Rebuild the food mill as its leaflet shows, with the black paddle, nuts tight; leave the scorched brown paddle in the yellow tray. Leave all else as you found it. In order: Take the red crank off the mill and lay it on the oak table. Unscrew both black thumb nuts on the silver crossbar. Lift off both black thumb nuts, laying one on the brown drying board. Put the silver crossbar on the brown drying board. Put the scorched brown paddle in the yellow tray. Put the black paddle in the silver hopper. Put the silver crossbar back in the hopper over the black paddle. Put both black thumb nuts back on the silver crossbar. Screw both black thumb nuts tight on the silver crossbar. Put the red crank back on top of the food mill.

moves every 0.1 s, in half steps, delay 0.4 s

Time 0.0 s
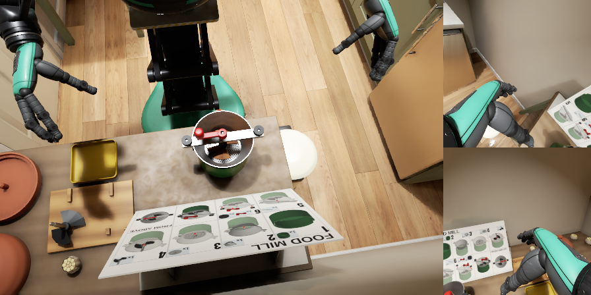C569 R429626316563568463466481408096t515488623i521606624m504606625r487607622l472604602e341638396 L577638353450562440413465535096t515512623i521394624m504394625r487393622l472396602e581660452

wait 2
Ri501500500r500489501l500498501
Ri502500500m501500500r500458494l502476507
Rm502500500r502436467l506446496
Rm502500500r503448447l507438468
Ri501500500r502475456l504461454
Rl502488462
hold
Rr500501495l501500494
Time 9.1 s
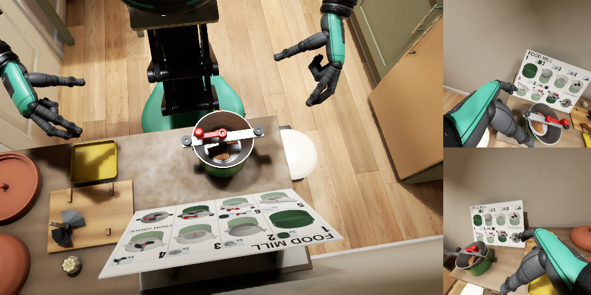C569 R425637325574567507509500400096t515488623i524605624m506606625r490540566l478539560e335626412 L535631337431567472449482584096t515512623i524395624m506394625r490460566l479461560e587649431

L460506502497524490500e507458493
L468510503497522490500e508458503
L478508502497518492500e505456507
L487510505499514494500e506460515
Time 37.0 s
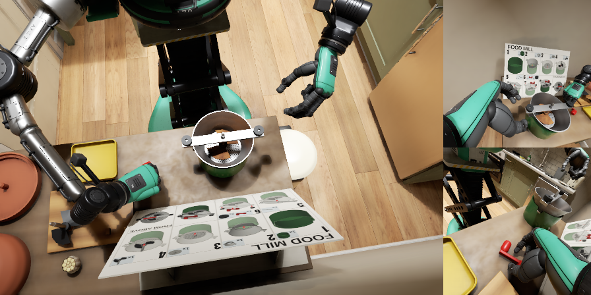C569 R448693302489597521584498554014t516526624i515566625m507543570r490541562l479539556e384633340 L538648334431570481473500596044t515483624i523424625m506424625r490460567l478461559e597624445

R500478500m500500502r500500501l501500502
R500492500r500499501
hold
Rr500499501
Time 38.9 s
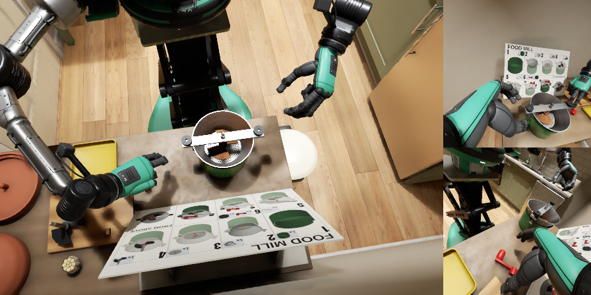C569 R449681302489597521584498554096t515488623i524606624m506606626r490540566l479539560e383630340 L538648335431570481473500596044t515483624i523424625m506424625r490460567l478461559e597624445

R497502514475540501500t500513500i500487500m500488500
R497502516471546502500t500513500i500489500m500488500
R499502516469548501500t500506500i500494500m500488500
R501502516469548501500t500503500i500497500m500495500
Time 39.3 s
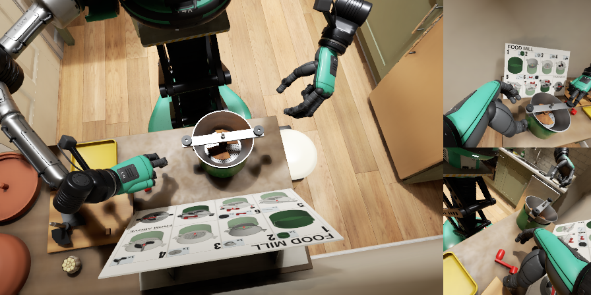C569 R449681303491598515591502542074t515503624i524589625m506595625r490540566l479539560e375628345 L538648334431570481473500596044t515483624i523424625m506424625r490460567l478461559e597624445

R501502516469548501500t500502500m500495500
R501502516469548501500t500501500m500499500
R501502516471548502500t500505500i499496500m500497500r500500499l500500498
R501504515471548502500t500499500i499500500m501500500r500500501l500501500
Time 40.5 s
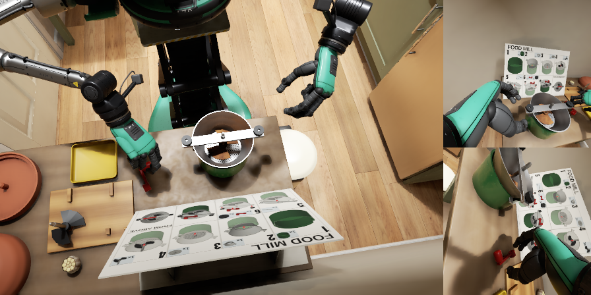C569 R448683311474590465580501441043t515518624i523576625m506576625r490540566l478539559e359627360 L538648335431570481473500596044t515483624i523424625m506424625r490460567l478461559e597624445

R505518503483526504500
R503512503489518504500
R502506502
R500502500498504502500
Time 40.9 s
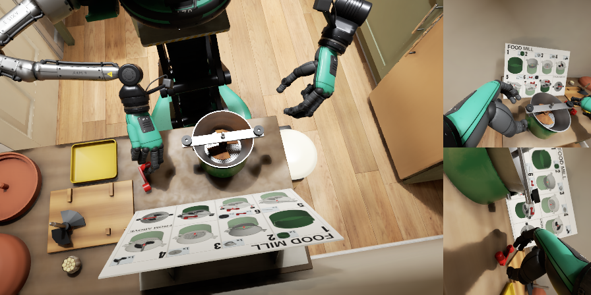C569 R449686312461582458557486419044t515518624i524576625m506577625r490540566l478539560e371633349 L538648334431570481473500596044t515483624i523424625m506424625r490460567l478461559e597624445

hold
R500500500500500500500
hold
R500500500t500503500i500498500m500497500
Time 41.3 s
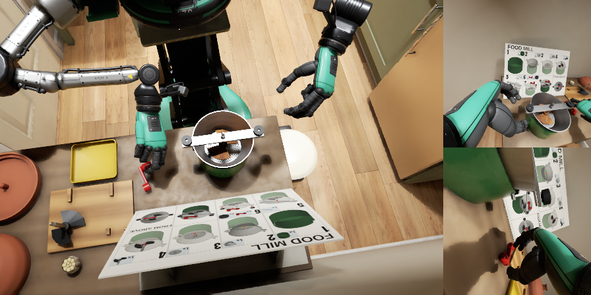C569 R450688313455579457549482415044t515518624i524576625m506577625r490540566l478539560e376636345 L538648335431570481473500596044t515483624i523424625m506424625r490460567l478461559e597624445

R498510500502500502500t500505500i500496500m500495500e503496497
R497520497505500505500i500496500
R497524495t500504500i500499500m500499500r500500499
R497526495t500501500i500499500m500499500r500501500
R497524495t500502500i500499500m500498500r500500499
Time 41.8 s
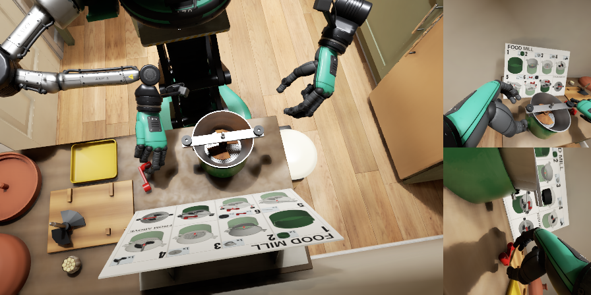C569 R450689313455578458549482414039t515520624i524574625m506574625r490540566l478539560e376636345 L538648335431570481473500596044t515483624i523424625m506424625r490460567l478461559e597624445

R497520497t500506499i500496500m500496499r500500498l501500498
Rt500499500i500499500m501500500r500499500l501500500
R498504500t500498500m500501500r500500501
Rl500500501
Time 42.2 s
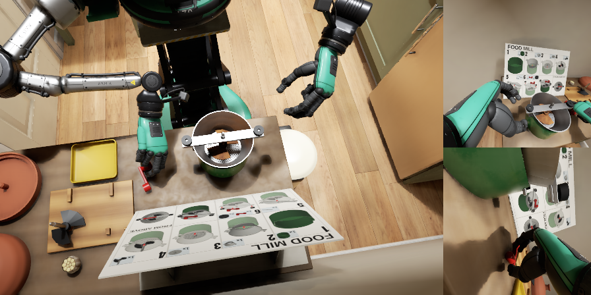C569 R449695312453578459549484414034t515523624i523572625m506572625r490541566l478539560e377637345 L538648335431570481473500596044t515483624i523424625m506424625r490460567l478461559e597624445

Rt501496500
Rt501500500i500498500m500498500
Rt501507500i500492500m500492500
Rt501510500i500489500m500489500
Rt501510500i500490500m500490500
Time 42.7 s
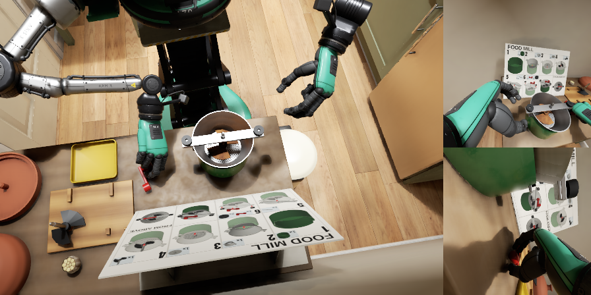C569 R449696311453578459549484414032t514524624i524571625m506571625r490540566l479539560e376638345 L538648335431570481473500596044t515483624i523424625m506424625r490460567l478461559e597624446

Rt501503499i500498499m500498499
Rt501509497i499497498m500498498r500500497l500500498
Rt502516494i499494497m500495496l501500497
Rt502514496i499494498m500495498r500500497
Rt501511497m500494498r500500497l501501497
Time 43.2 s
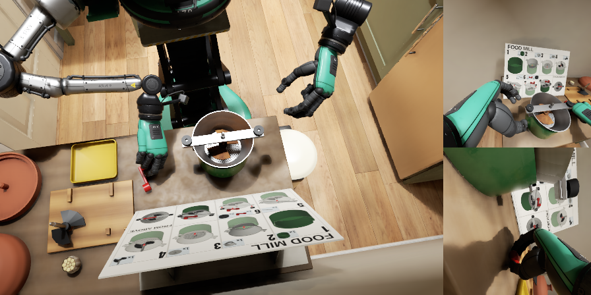C569 R449696312453578459549484414017t515530625i524563626m506562626r490540566l479539560e376638345 L538648335431570481473500596044t515483624i523424625m506424625r490460567l478461559e597624445

Rt501510497r500500497
R500498500l500500498
R500490500r500500497l500500498
R500478500
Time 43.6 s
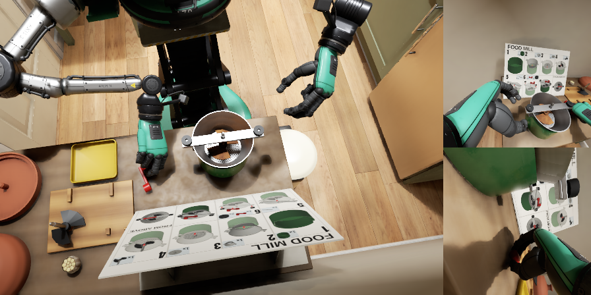C569 R449696311453578459549484414016t515532623i524563625m506563624r490540563l479539557e376638345 L538648335431570481473500596044t515483624i523424625m506424625r490460567l478461559e597624445

R500472500r500501497l500501498
R500470502
R502472502
R500476500r500501499l500501498
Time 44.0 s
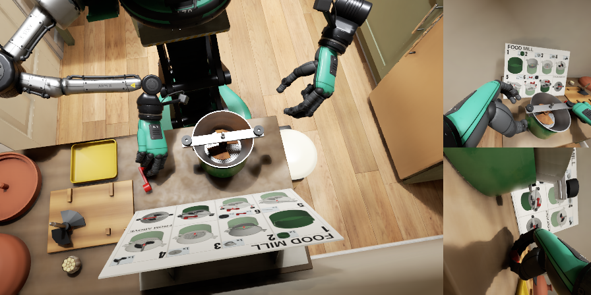C569 R449694311453578459549484414016t515532623i524563625m507563625r490540559l479540554e376637345 L538648334431570481473500596044t515483624i523424625m506424625r490460567l478461559e597624445

hold
R500496500
Rr499501499
hold
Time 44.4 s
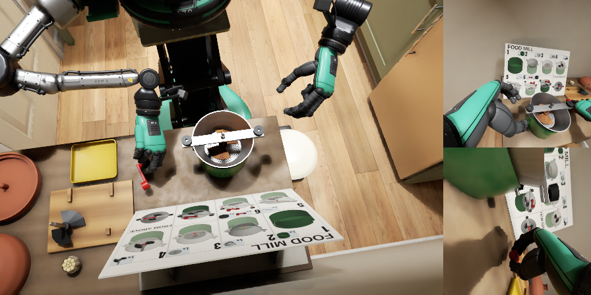C569 R449689312453578459549484414016t515532623i524563625m507563625r490541558l479541552e375635346 L538648335431570481473500596044t515483624i523424625m506424625r490460567l478461559e597624445

R500500500500498498500
R500498500506496493500
R500496500514494485500e471484520
R500496498522490474500
R498496498528486467500t501512497r500501499
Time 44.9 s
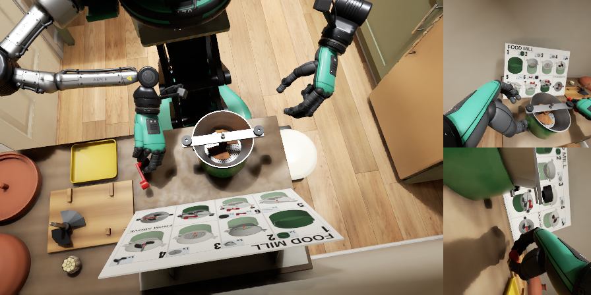C569 R449688311454578459549484414016t515532623i524563625m507563625r490542556l478541551e375635346 L538648335431570481473500596044t515483624i523424625m506424625r490460567l478461559e597624445

R498496498531482462500
R499496496532482458500t501514496i499493498m499493497
R499496496534482458500t501515495i499492498m499492497
R499496496534482458500t501516495i499491498
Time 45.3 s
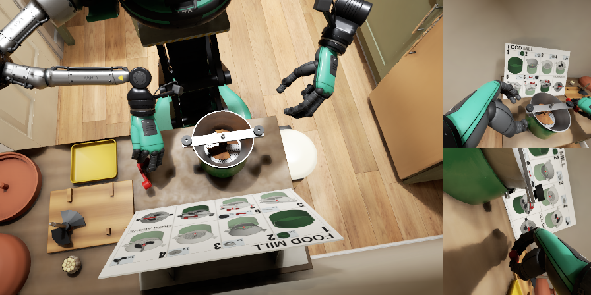C569 R449688311467588467552488415016t515532623i524563625m507563625r490542556l478541551e366632353 L538648334431570481473500596044t515483624i523424625m506424625r490460567l478461559e597624445

R499496494534482458500t502517495m500491497
R499498494534484456500i498491497
R500498492532484456500
R500500492532484458500
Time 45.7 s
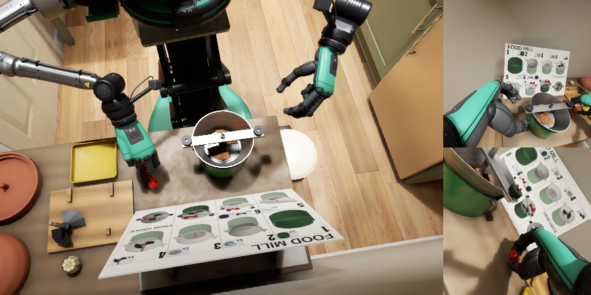C569 R450688312496599487560492420016t515532624i524563625m506562625r490543556l478541551e356630365 L538648335431570481473500596044t515483624i523424625m506424625r490460567l478461559e597624445

R500502492534482458500
R500504492534482458500
R502504492534484458500
R503504495533484460500
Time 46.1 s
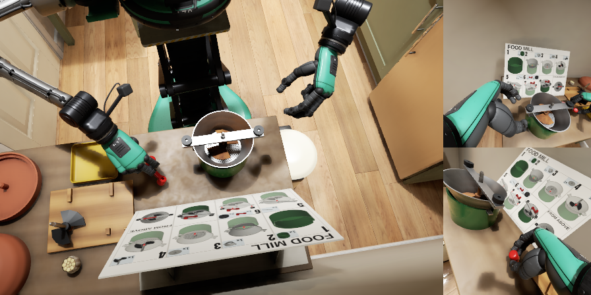C569 R452688312526596512567491426015t515532624i523563625m506562625r490543556l478541551e353630370 L538648335431570481473500596044t515483624i523424625m506424625r490460567l478461559e597624445

R505502495531482460500
R505502495529484461500
R503502497523488470500
R502502498514492481500
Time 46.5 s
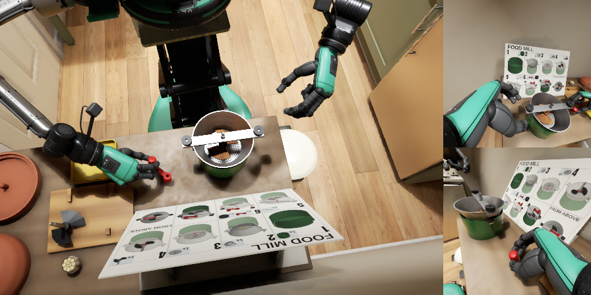C569 R453688311549579538572488432015t515532624i523563625m506562625r490543556l478541551e356634366 L538648335431570481473500596044t515483624i523424625m506424625r490460567l478461559e597624445

R502500500508496490500t501515495i499492498m499493497
Rt501512497i500494499m500495498
hold
Rt501512496
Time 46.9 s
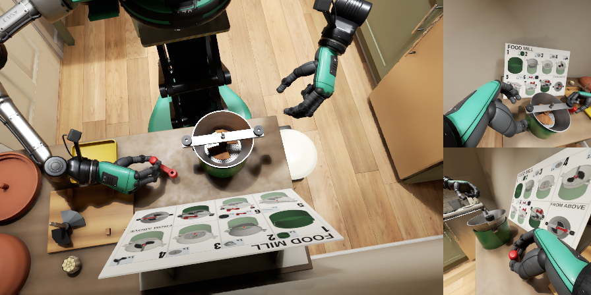C569 R454688311560557556576483437015t515532624i523563625m506562625r490543556l478541551e360640361 L538648334431570481473500596044t515483624i523424625m506424625r490460567l478461559e597624445

Ri499494498
R500504502496498501500
R502506502493496503500e502510502
R503508505491496504500
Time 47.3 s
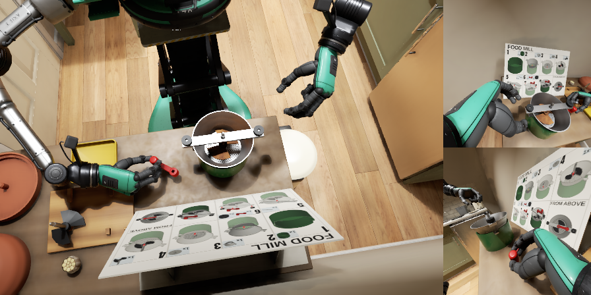C569 R454688311561553558576482437016t515532624i524563626m506562625r490543556l478541551e361640361 L538648335431570481473500596044t515483624i523424625m506424625r490460567l478461559e597624445

R503510505491496504500
R502510502489496504500
R502512502491496504500
R502516502493496503500
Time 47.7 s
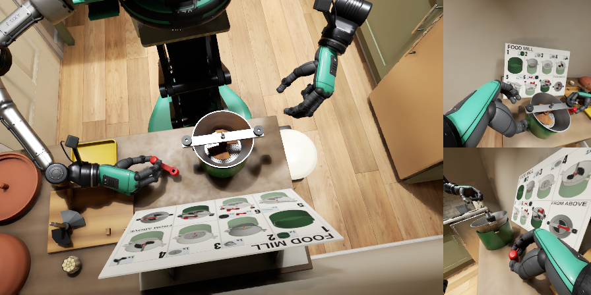C569 R454689311559556558577481439016t515532624i524563625m507562625r490543556l478541551e361641361 L538648335431570481473500596044t515483624i523424625m506424625r490460567l478461559e597624446

R502518502e504516501
R500512502
hold
hold
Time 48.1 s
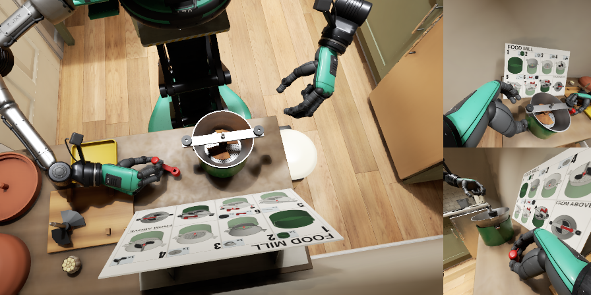C569 R455691312556562555579479443016t515532624i524563625m507562625r490543556l478541551e361642361 L538648335431570481473500596044t515483624i523424625m506424625r490460567l478461559e597624445

R500500500t500506499i499497499m500497499
Rt501500500i500500501m500499500
Rt500499500i500501500m500501500
Rt500499500i500502500m500502500
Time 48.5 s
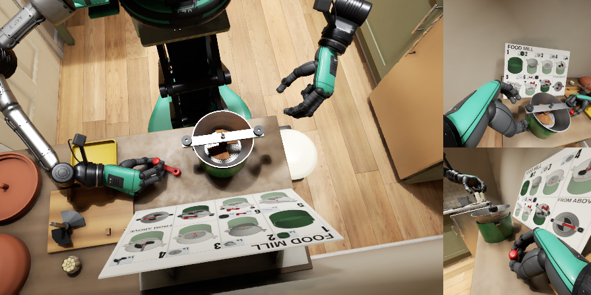C569 R454694312556562555580479443016t515532624i524563625m507562625r490543556l478541551e361644361 L538648335431570481473500596044t515483624i523424625m506424625r490460567l478461559e597624445

Rt499498499i500502499m500503499
R500498500t500497500i500503500m500503500
R497488497t500491500i500508500m500509500r500499504l500500503 L498500498497508495500
R493474492t500489501i500510500m500511501l500499503 L497500495494516489500
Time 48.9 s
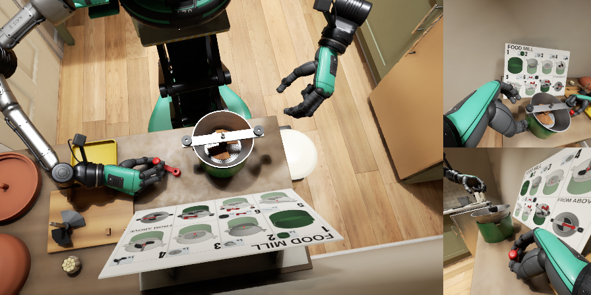C569 R454694312556562555580479443019t516530624i524564626m507563625r490543556l478541551e362644361 L538648335431570481473500596044t515483624i523424625m506424625r490460567l478461559e597624445

R488456489m500509500r500498507l501498506 L493502492492530482500
R486440487500500502500r500500504l500499503 L490504492489540475500
R488428489496508509500t500498500r500501503 L490506490486548470500
R491422494494516517500r500500502l500500502 L488506487484552468500
